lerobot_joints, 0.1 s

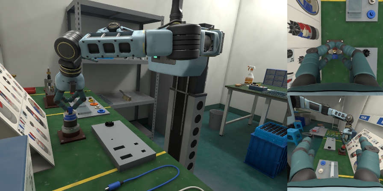R joints -40 116 12 94 23 78 138, 449 -240 288, 2 100 -7, 98 -1 20, 112, tips 19 -66 131, 19 66 131, -19 66 131, -19 -66 131. L joints 86 26 -92 64 -69 69 -148, 584 64 129, -1 -46 -89, -100 2 0, 0, tips 18 7 130, 19 -7 130, -19 -14 131, -19 14 131. Torso joints 684. Base. Camera 680 663 323, -55 -79 -26, -83 55 6
{"right_j1.pos": -40.1, "right_j2.pos": 116.4, "right_j3.pos": 11.8, "right_j4.pos": 93.8, "right_j5.pos": 23.4, "right_j6.pos": 78.1, "right_j7.pos": 137.6, "right_grip.pos": 100, "right_thumb_x.pos": 18.6, "right_thumb_y.pos": -65.8, "right_thumb_z.pos": 131.2, "right_index_x.pos": 18.6, "right_index_y.pos": 65.7, "right_index_z.pos": 131.2, "right_middle_x.pos": -18.6, "right_middle_y.pos": 65.7, "right_middle_z.pos": 131.2, "right_ring_x.pos": -18.6, "right_ring_y.pos": -65.7, "right_ring_z.pos": 131.2, "left_j1.pos": 86.0, "left_j2.pos": 26.0, "left_j3.pos": -92.0, "left_j4.pos": 64.2, "left_j5.pos": -68.8, "left_j6.pos": 69.4, "left_j7.pos": -148.0, "left_grip.pos": 0, "left_thumb_x.pos": 18.2, "left_thumb_y.pos": 6.7, "left_thumb_z.pos": 130.2, "left_index_x.pos": 18.6, "left_index_y.pos": -6.6, "left_index_z.pos": 130.3, "left_middle_x.pos": -18.6, "left_middle_y.pos": -13.9, "left_middle_z.pos": 131.0, "left_ring_x.pos": -18.6, "left_ring_y.pos": 13.9, "left_ring_z.pos": 130.9, "t1.pos": 683.6, "forward.pos": 0.0, "left.pos": 0.0, "turn_left.pos": 0.0}

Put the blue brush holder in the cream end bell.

{"right_j1.pos": -40.1, "right_j2.pos": 116.4, "right_j3.pos": 11.8, "right_j4.pos": 93.8, "right_j5.pos": 23.4, "right_j6.pos": 78.1, "right_j7.pos": 137.6, "right_grip.pos": 100, "right_thumb_x.pos": 18.6, "right_thumb_y.pos": -65.8, "right_thumb_z.pos": 131.2, "right_index_x.pos": 18.6, "right_index_y.pos": 65.7, "right_index_z.pos": 131.2, "right_middle_x.pos": -18.6, "right_middle_y.pos": 65.7, "right_middle_z.pos": 131.2, "right_ring_x.pos": -18.6, "right_ring_y.pos": -65.7, "right_ring_z.pos": 131.2, "left_j1.pos": 85.5, "left_j2.pos": 26.2, "left_j3.pos": -91.9, "left_j4.pos": 64.1, "left_j5.pos": -68.8, "left_j6.pos": 68.8, "left_j7.pos": -148.0, "left_grip.pos": 0, "left_thumb_x.pos": 18.2, "left_thumb_y.pos": 5.0, "left_thumb_z.pos": 129.4, "left_index_x.pos": 18.6, "left_index_y.pos": -3.6, "left_index_z.pos": 128.9, "left_middle_x.pos": -18.6, "left_middle_y.pos": -9.7, "left_middle_z.pos": 129.7, "left_ring_x.pos": -18.6, "left_ring_y.pos": 9.8, "left_ring_z.pos": 129.7, "t1.pos": 683.6, "forward.pos": 0.1, "left.pos": 0.0, "turn_left.pos": 0.0}
